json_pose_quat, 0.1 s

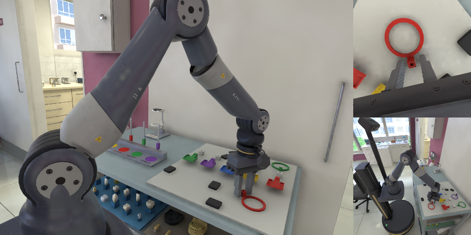R 470 -234 24, 0 0 -100, -85 53 0, 31. Base. Camera -121 -366 383, 81 53 -24, 55 -83 4
{"arm": {"position": [0.470, -0.234, 0.024], "rotation": [0.000, 0.482, -0.876, 0.001], "gripper": 0.031}, "base": [0.000, 0.000, 0.000]}

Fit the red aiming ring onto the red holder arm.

{"arm": {"position": [0.470, -0.234, 0.025], "gripper": 0.000}}
